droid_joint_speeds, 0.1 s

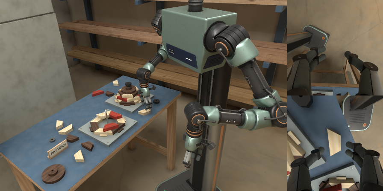R joints -51 33 125 21 -71 -69, 158 -327 65, 0 0 -100, 2 100 0, 54, tips 0 -36 146, 12 35 146, -12 35 147. L joints -23 35 133 33 -103 -132, 291 313 181, 0 0 -100, 91 41 0, 48, tips 0 33 146, 12 -32 147, -12 -32 147. Torso joints 931. Base. Camera 747 811 883, -39 -77 -50, -87 48 -6

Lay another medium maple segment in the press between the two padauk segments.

[0.13, -0.28, -0.28, -0.11, 0.08, -0.27, 0.56, 0.000, 0.000, 0.000, 0.000, 0.000, 0.000, 0.000, 0.000, 0.000, 0.00, 0.00, 0.00, 0.00, 0.00, 0.00, 0.62, 0.000, 0.000, 0.000, 0.000, 0.000, 0.000, 0.000, 0.000, 0.000, 0.001, 0.000, 0.000, 0.00]
